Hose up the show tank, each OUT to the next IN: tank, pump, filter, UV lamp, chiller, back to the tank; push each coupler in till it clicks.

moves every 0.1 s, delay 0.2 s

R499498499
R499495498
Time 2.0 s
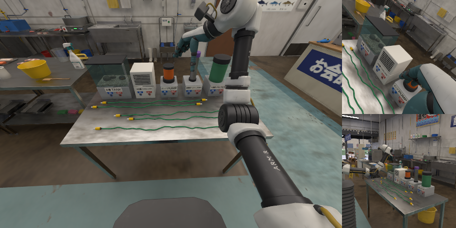C546 R514552375476597504445483582096t515488623i521606624m504606625r487607622l472604602e554574313 E497541

R499487498e501489498
R499478497501500500500e501479497
R498470497e500472496
R498474498e500473496
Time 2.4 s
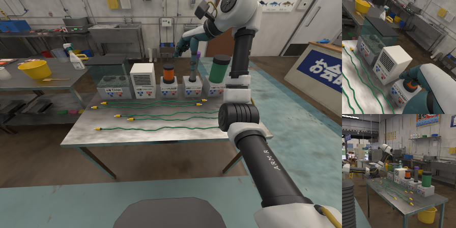C545 R514551375475597504445483582096t515488623i521606624m504606625r487607622l472604602e554574314 E497541

R499479500e500476496
R499486501e501482495
R499495501499500500500
hold
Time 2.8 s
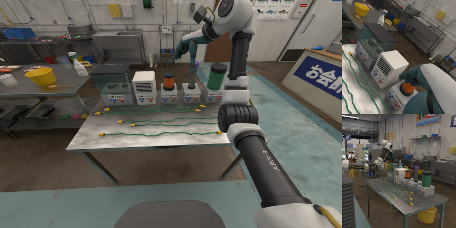C544 R514551379476597505445482581096t515488623i521606624m504606625r487607622l472604602e553573316 E497541

hold
hold
hold
hold
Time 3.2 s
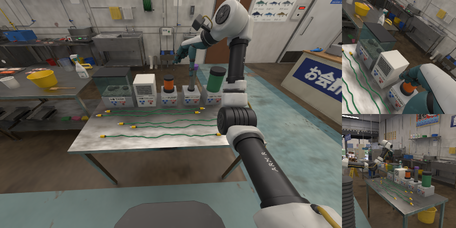C543 R514553380475597504445483582096t515488623i521606624m504606625r487607622l472604602e553574316 E497541

Rm500498500
Ri498500500m500481499r500489501l500498501
Ri496500500m500456485r500458494l502476507
Ri495500500m502445462r502437467l506446496
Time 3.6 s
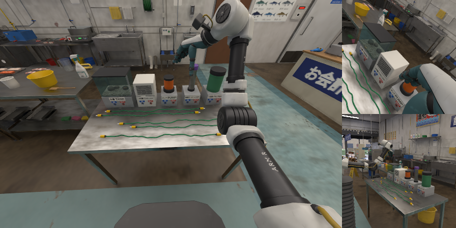C543 R514553380475597504445483582096t515488623i521606624m504605625r487606622l472604602e553574316 E497541

Rm502460457r503450448l507439468
Ri498500500m502483470r502478457l505462455
Rl501489465
Rm500499494l500500486
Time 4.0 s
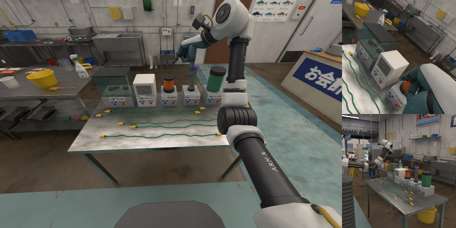C543 R514553380475597504445483582072t515488623i516604624m506545585r490540580l478541586e553574316 E497541

Rt500501500i500499500m500500495r500501495l500502494
R501501499505499500500t500512501i500489501
R503505499512498499500t500515501i500487501
R508512498523495499500t500515501i500485501
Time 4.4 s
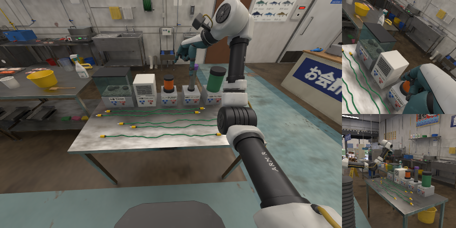C543 R514553380475597504445483582069t515489623i515604624m506544575r490540568l478539561e553574316 E497541

R512519496532492500500t500513500i500486500
R517525493537490500500t500514500i500487500
R519527488538489501500t500513500i500488500
R520526483535490504500t500506500i500497500
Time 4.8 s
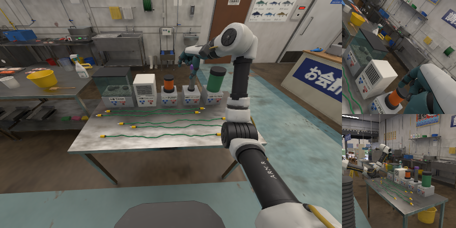C543 R519561380474588541437453562037t515510624i516582625m506544574r490541566l478539560e563594307 E497541

R521525479530492508500t501512498i501487498m500500499r500500499l501500499
R523522476524495512500t500502500i500496500m501500500r500499500l501500500
R526520475519497515500t499502500m501500500
R529519475513501519500t500511498i500489498m500500499r500500499l500500499
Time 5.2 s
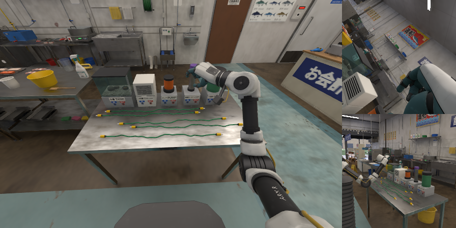C543 R526569375463564568437429532021t516522624i516571624m506544574r490540566l479539559e576611292 E497541

R532519477507505522500t502529492i503472491m500500497r500500497l500500497
R533520479501508524500t501507499i501494499m499500500r500500499l500500499
R534523482496510526500t499488502i498514503r500500502l500500501
R534527485491512528500t499482504i498519505r500500502
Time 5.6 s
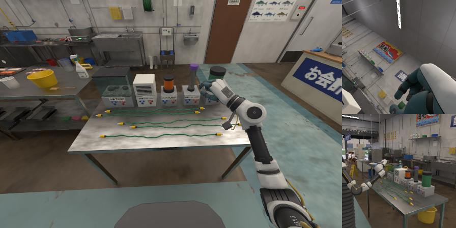C543 R538576366451540577459411521000t516539620i517553620m507544572r490540564l479539558e589622267 E497541

R534532488487513530500m500500501
R531536490483513529500
R529540492481513527500
R523537493482511522500
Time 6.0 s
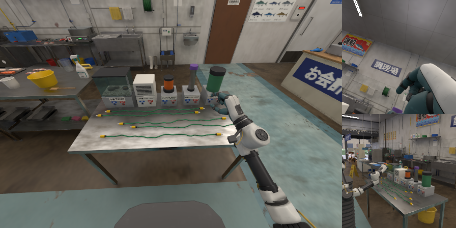C543 R552588360450532580500407536020t515522624i515572625m506544574r490540566l478539559e591627246 E497541

R514529495486507515500
R508522496489504509500
R506518497490503506500e511493491
R505516498491502505500e517489493
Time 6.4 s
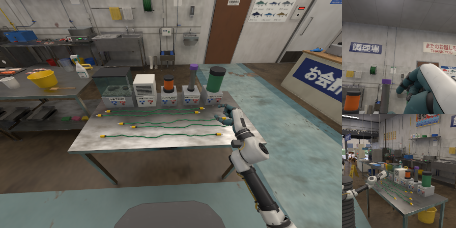C543 R561602357451536579529421554021t515521624i515572625m506544574r490540566l478539559e589630233 E497541

R506517498491502505500e522485495
R505520497490501506500e527479495
R504519496491500504500e523481496
R500510498495499502500e512489498
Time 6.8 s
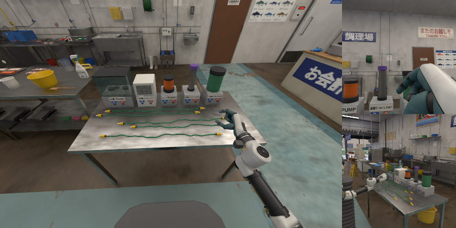C543 R564609355450542576536431563021t515521624i515572625m506544574r490540566l478539559e594625230 E497541

hold
R497498501
hold
hold
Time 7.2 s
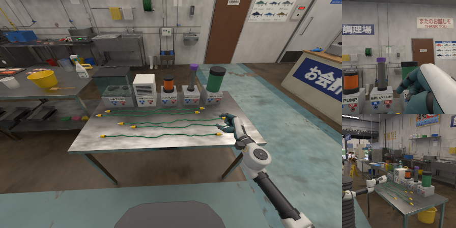C543 R565614354448545573538436567021t515521624i515572625m506544574r490540566l478539559e600621228 E497541

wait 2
R498498501
R499497501500501501500
R501497501
R504498502499502501500
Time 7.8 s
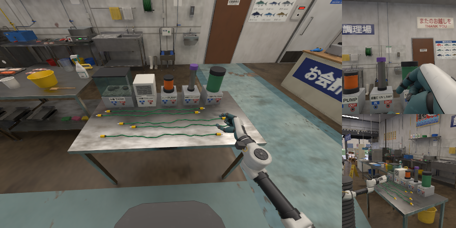C543 R565614354448545573538436567021t515521624i515572625m506544574r490540566l478539559e600620228 E497541

R506498502498503502500
R508499502498503503500e501500499
R510501502497504503500e499501499
R512504502496504503500e500500498
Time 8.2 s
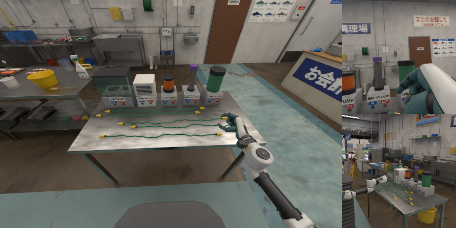C543 R568613355449545573542439567021t515521624i515572625m506544574r490540566l478539559e601620228 E497541

R512506502494504503500e501498498
R512509502493504503500
R511513501492504504500
R511517500490504503500
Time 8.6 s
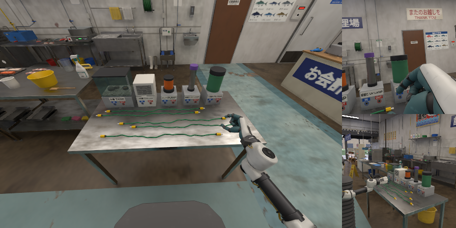C543 R573616355451548573548445568021t515521624i515572625m506544574r490540566l478539559e601619227 E497541

R509521498488503503500
R505524496487501503500
R501526494487499503500
R498528492486498503500
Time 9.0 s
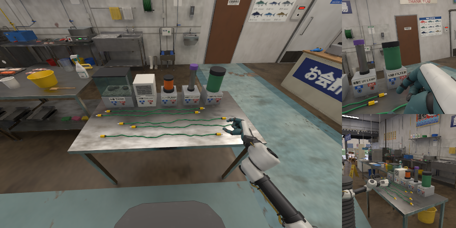C543 R578624354451556567554458573021t515521624i515572625m506544574r490540566l478539559e602619226 E497541

R494528490486496503500
R491528488486495503500
R488527486486493503500
R485524484487492503500
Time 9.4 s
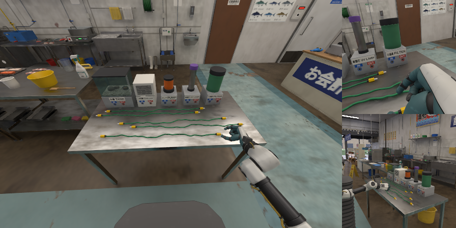C543 R577636350446565554552475582021t515521624i515572625m506544574r490540566l478539559e602618225 E497541

R484521484488492502500
R484518484489492502500
R483515485491491503500
R485512486493492503500
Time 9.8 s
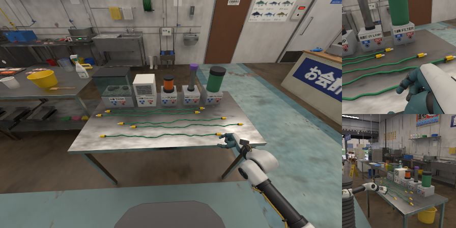C543 R571647343439571536543492590021t515521624i515572625m506544574r490540566l478539559e603618224 E497541

R487509488494493502500
R490506491495495501500
R492503494497496501500
R495501496
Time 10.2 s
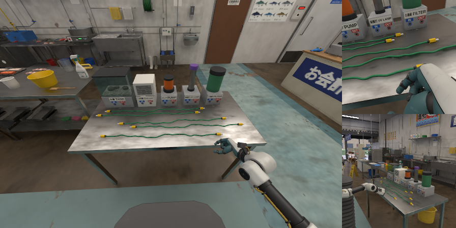C543 R565652337433571522534503594021t515521624i515572625m506544574r490540566l478539559e603617223 E497541

R497500498499499500500
R499499500
hold
hold
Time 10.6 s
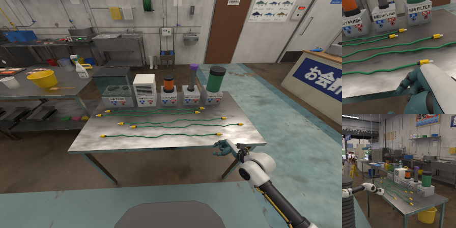C543 R563653335432571518531505595021t515521624i515572625m506544574r490540566l478539559e604616223 E497541

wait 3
R498498501
hold
R498498500
hold
hold
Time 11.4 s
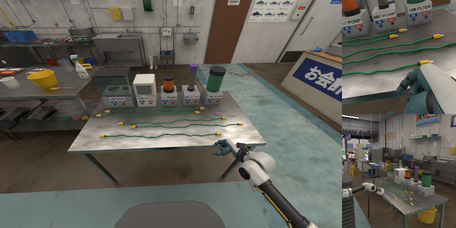C543 R563653336432571518531505595021t515521624i515572625m506544574r490540566l478539559e603617223 E497541

hold
B501503501
B503509504
B506516507
B509524511
B512532514
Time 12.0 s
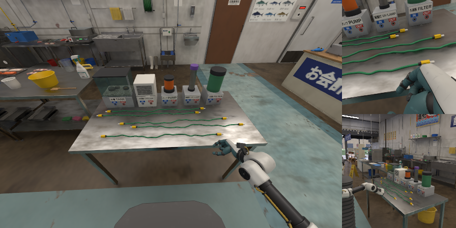C543 R562653336432571518531505595021t515521624i515572625m506544574r490540566l478539559e601617225 E497541

R497499502 B515539517
B517546520
B518551522
B519556524
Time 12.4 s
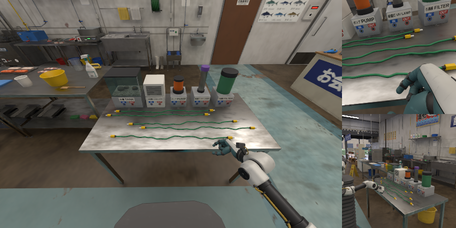C543 R562652336432571519531505595021t515521624i515572625m506544574r490540566l478539559e602617224 E497541

B521560526
B522563527
B523565528
B523565529
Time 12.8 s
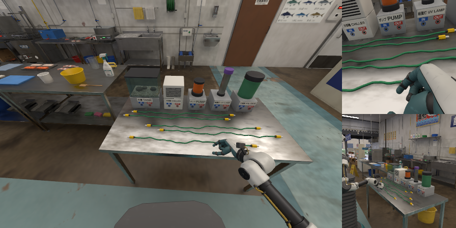C543 R563652336432571518531505595021t515521624i515572625m506544574r490540566l478539559e599617226 E497541

B523566529
B523565528
B523565528
B522561527
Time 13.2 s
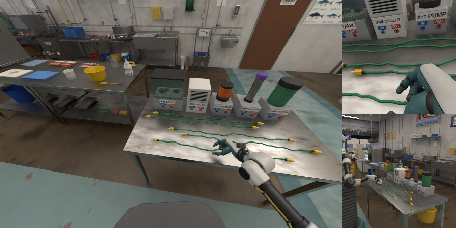C543 R563652335432571518531505595021t515521624i515572625m506544574r490540566l478539559e604617223 E497541

B520557525
B518552523
B517547521
B515541518
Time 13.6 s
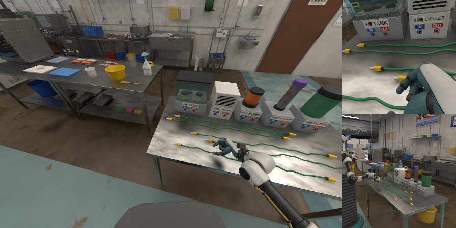C543 R564652335432571518531505595021t515521624i515572625m506544574r490540566l478539559e605616223 E497541

B512534515
B510527512
B508520509
B504512505
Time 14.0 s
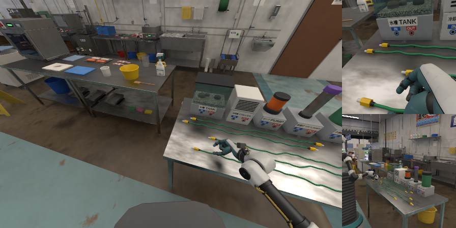C543 R564653335432571518531505595021t515521624i515572625m506544574r490540566l478539559e605616223 E497541

hold
hold
hold
hold
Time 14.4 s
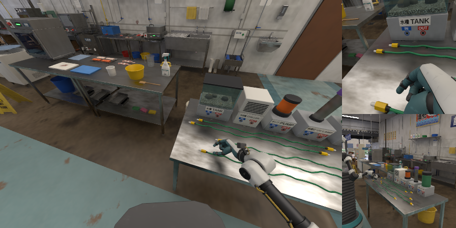C543 R564653335432571518531505595021t515521624i515572625m506544574r490540566l478539559e605616223 E497541

hold
hold
hold
hold
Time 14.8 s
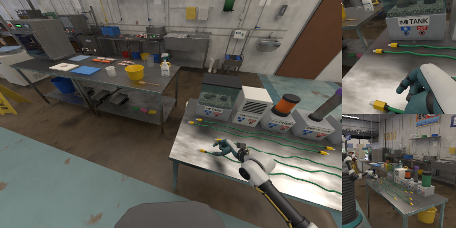C543 R563653335432571518531505595021t515521624i515572625m506544574r490540566l478539559e603617223 E497541

hold
R499499500 E497500
E479501
E452502
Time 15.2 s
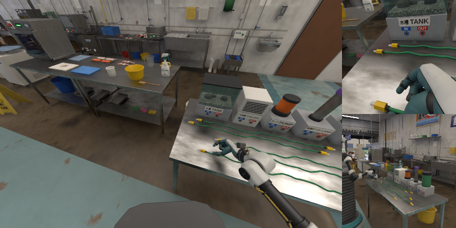C543 R563652336432571518531505595021t515521624i515572625m506544574r490540566l478539559e604617223 E497541

E428503
E421503
E438502
hold
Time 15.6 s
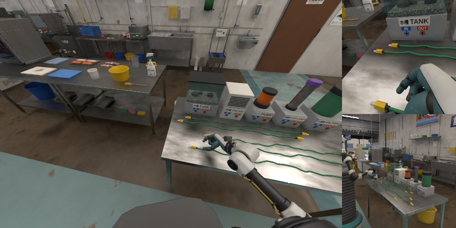C544 R546652344430571507516505599021t515521624i515572625m506544574r490540566l478539559e603617240 E488542

hold
hold
hold
hold
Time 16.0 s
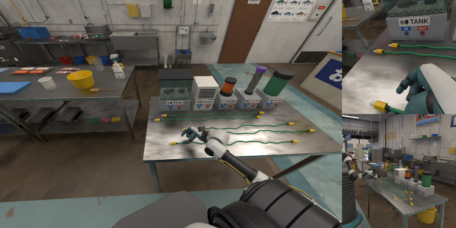C544 R521652351430571492495505600021t515521624i515572625m506544574r490540566l478539559e599616261 E476542

hold
R498500500
R492504500
R484510501500501500500
R479515501
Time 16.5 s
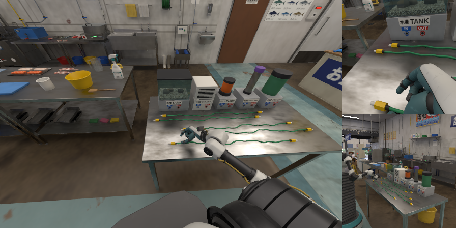C544 R520653351430571492494505600021t515521624i515572625m506544574r490540566l478539559e598617261 E476542

R478519501500501499500
R481522501500501499500
R483524500t500505500i500495500
R489519499500501500500
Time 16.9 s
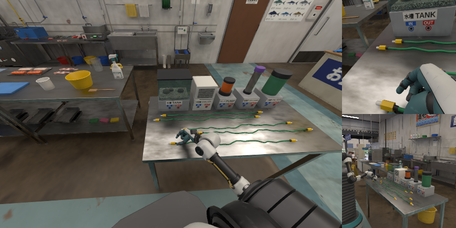C544 R512659352430571493496505600021t515521624i515572625m506544574r490540566l478539559e584629258 E476542

R493513499t500505500i500495500
R497506500t500504500i500495500
Rt500503500i500495500
Rt500503500i500495500
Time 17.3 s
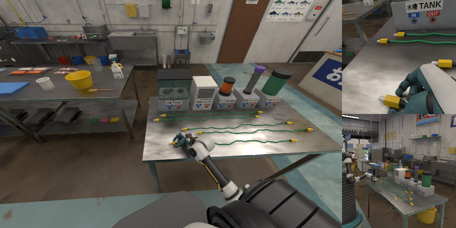C544 R508667352430571494497505600012t515527624i516566625m506544574r490540566l478539559e572635255 E476542

Rt500503500i500494500
Rt500504500i500494500
Rt500504499i500494498
Rt501513496i502486495m500500498r500501498l501500498
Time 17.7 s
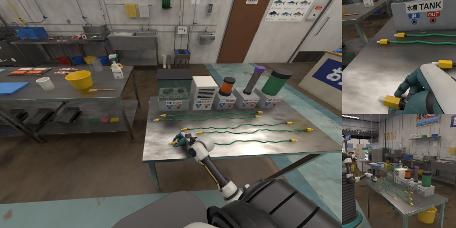C544 R508667352430571494497504600009t515529624i516563626m506544574r490540566l478539559e572635255 E476542

Rt501521493i503478491m500500497r500500497
Rt502524492i504477491m500500497r500500497l501500497
Rm500500497r500500497
Rm500500497r500500497l500500498
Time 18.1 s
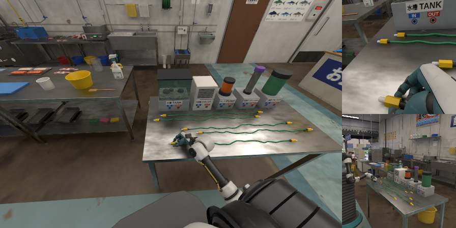C544 R508667352430571494497505600006t515530624i516559625m506544572r490540564l479540557e572635255 E476542

Ri493482492m500500497r500500497l500500498
Ri491484493m500500497r500500497l500500498
Rt502525491i495481491m500500497r500501497l500501498
hold
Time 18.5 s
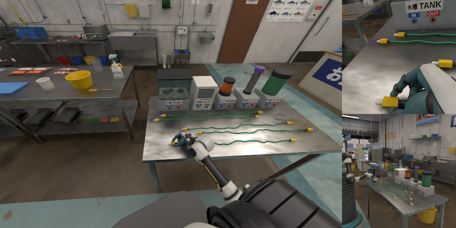C544 R508667352430571494497505600006t515530624i519557625m506544568r490540560l479540555e572635255 E476542

Ri502478490m500500497r500501498l500501498
hold
hold
Ri497480491m500501498r499501499l500501498
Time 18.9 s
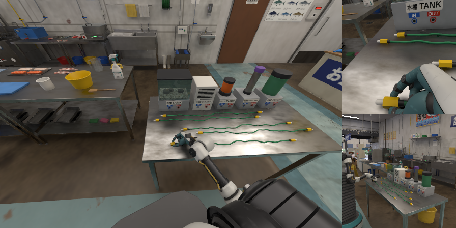C544 R508667352430571494497505600005t515530624i523557625m506544564r490541557l478541552e572635255 E476542

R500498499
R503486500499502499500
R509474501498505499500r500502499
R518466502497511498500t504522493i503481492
